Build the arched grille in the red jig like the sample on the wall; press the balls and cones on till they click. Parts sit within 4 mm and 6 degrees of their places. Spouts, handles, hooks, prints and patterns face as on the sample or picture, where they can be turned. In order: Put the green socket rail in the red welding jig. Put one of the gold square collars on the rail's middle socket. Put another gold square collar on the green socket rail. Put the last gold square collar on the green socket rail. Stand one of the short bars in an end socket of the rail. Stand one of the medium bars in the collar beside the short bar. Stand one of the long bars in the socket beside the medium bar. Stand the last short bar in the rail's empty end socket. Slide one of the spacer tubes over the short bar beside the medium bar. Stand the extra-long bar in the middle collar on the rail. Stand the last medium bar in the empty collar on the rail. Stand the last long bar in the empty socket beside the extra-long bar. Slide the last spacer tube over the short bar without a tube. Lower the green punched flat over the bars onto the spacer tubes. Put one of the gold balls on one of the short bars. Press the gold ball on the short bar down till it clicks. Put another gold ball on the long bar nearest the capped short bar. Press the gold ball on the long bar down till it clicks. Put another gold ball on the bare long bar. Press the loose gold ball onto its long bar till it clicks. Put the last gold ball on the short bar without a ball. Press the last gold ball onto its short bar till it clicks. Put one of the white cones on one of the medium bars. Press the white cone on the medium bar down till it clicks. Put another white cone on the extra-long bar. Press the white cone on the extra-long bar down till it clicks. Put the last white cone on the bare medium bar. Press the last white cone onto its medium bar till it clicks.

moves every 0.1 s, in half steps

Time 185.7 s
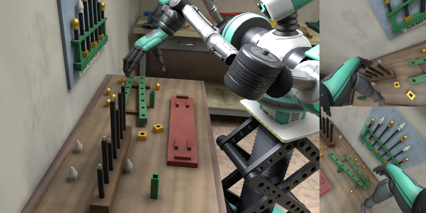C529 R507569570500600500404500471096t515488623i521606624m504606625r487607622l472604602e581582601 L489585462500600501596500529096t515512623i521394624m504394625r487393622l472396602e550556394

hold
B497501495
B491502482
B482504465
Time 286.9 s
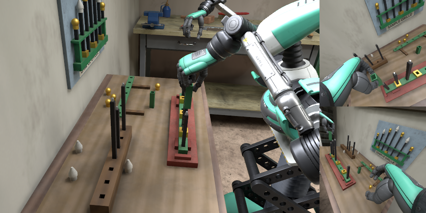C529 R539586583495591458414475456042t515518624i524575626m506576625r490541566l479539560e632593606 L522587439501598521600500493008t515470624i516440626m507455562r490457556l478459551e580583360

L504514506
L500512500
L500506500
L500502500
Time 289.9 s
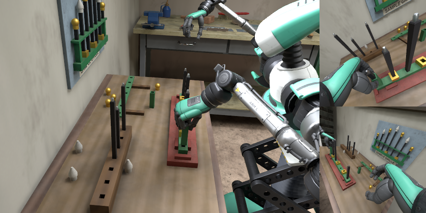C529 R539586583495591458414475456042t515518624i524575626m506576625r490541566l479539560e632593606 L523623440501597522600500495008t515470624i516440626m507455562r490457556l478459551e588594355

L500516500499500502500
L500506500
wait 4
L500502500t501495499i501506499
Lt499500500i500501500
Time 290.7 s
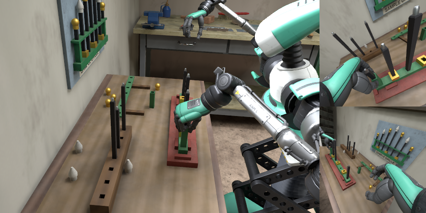C529 R539586583495591458414475456042t515518624i524575626m506576625r490541566l479539560e632593606 L523624440500598522600501495008t516470624i516440626m507455562r490457556l478459551e589594354

Lt500501500i500499500
Lt500502500i500498500
Lt500502500i500498500
L501498498t500503500i499497500
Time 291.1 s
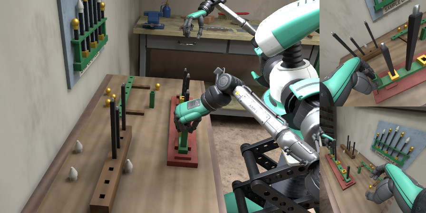C529 R539586583495591458414475456042t515518624i524575626m506576625r490541566l479539560e632593606 L523625440500598522600501495011t515473624i516438626m507455562r490457556l478459551e589594354

L501482498t500507500i499491499m500501504r500502504l500500502
L500464500t500505500i499492499l500501503
Re498500499 L499442502t500502500m499501508r500502507l501502506e489480504
L500430500t500499500m499501507r500500504
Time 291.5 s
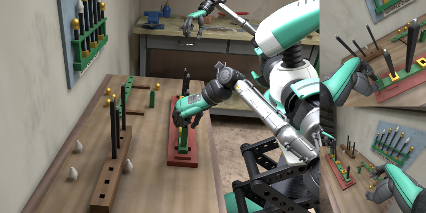C529 R539586583495591458414475456042t515518624i524575626m506576625r490541566l479539560e632593606 L523618439500598522600501495020t515478624i515430625m507456567r490459560l478460554e588593355

L500422500m500500506r500500504l500500503
L495422497i500501500m500500504l500500502
L473428492496502500500i500501500r500500502
L447438482494504499500r500500502
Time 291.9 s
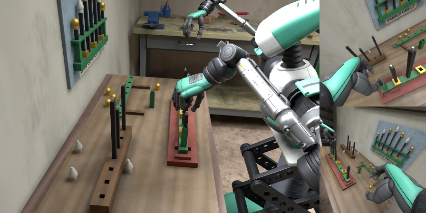C529 R539586583495591458414475456042t515518624i524575626m506576625r490541566l479539560e631593606 L520603439500598521600501495019t515477624i515429625m506457573r490459564l478460558e583588357

L421450474492504498500l501500501
L405458467493504501500t500497500i500503500r500501502e460482525
L400460464493504501500r500501501e458478529
L401460463493504501500t500493499i501507499m500500499r500500499l500500499e456478533
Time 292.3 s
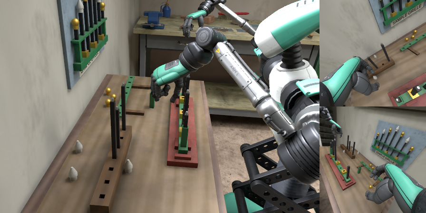C529 R539586583495591458414475456042t515518624i524575626m506576625r490541566l479539560e631594606 L502594433501599516600500491016t515475624i515431625m506457573r490460566l479461559e574584363

L400460464492504503500t499500500i500501500m500499501r501500500l500500501e451478539
L400464464492504503500t500496499i500504499m500499500r500500499l500501500e451476543
L400468464492504503500t500501500i499500500m500500501r500500501l500500501
L404476464492504503500t500497500i500503500r499500500
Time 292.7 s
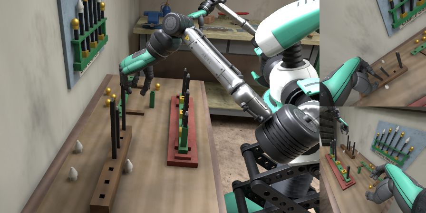C529 R539586583495591458414475456042t515518624i524575626m506576625r490541566l479539560e632593606 L482586425501599511599500488011t515471624i515435625m506456574r490460566l478461559e564579372

L421492470493502501500t501494499i501506499m500500498r500500498l501499498
L441504479493502501500t501491498i502509498m500500497r500500497
L468516487t499503501i499497501m500500501r500500501l501500500
L489520495t499506501i499494501m500500502r500500502l500500501
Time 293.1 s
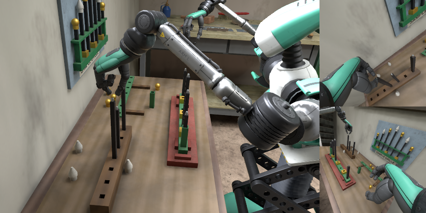C529 R539586583495591458414475456042t515518624i524575626m506576625r490541566l479539560e632593606 L469586421501600506599500486002t516466623i516440624m506457572r490460564l479460558e558578379

L499516497499500502500
Ll500501501
L500500500
hold
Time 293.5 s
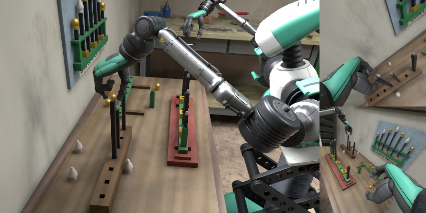C529 R539586583495591458414475456042t515518624i524575626m506576625r490541566l479539560e632593606 L469588421501600506599500486012t515472624i515434625m506456574r490460566l479461560e558579378

hold
hold
L502510501499500502500
L502524501
L500540500
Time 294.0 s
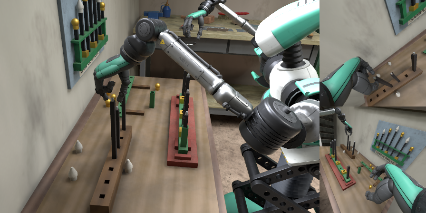C529 R539586583495591458414475456042t515518624i524575626m506576625r490541566l479539560e632593606 L469590421500600506599501486012t515472624i515434625m506456574r490460566l479461560e559580377

L500548500
L500554500e513516482
L500554500t500498500i500501500
L501544498t500496500i500503500
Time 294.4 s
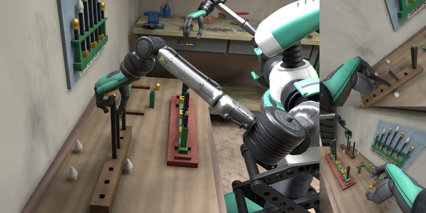C529 R539586583495591458414475456042t515518624i524575626m506576625r490541566l479539560e631593606 L469601421500600506599501486012t515472624i515434625m506456574r490460566l479461560e561583374

L502532501
L500514500t500496500i500504500
L500504500t500497500i500504500
Lt500497500i500504500
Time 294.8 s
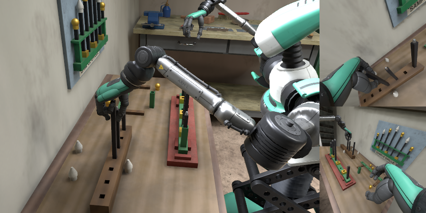C529 R539586583495591458414475456042t515518624i524575626m506576625r490541566l479539560e632593606 L469605421500600506599501486005t515467624i516438625m506457574r490460566l479461560e561585373

Lt500497500i500504500
Lt500497500i500504500
Lt500501500i501504500
Lt500498499i500503499
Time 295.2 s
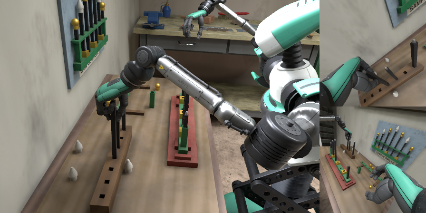C529 R539586583495591458414475456042t515518624i524575626m506576625r490541566l479539560e632593606 L469605421500600506599501486002t515466624i516441626m506457574r490460566l479461560e561585373

Lt501493498i501506498m500500498r500500498l500499498
Lt501488497i501508497m500500497r500500497l501500497
Lt501489497m500500497
L502496501i502509497m500500497r500500497l501499497
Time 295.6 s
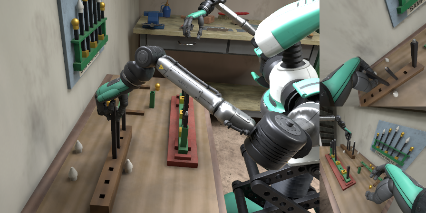C529 R539586583495591458414475456042t515518624i524575626m506576625r490541566l479539560e632593606 L469605421500600506599501486000t515465624i516442625m506456571r490460563l479461557e561585373

L500484500m500500497r500500497l501499497
L500466500t501491497m500500497
L502446501m500500497r500500497l500500498
L504432502i501508497m500500497l500500498
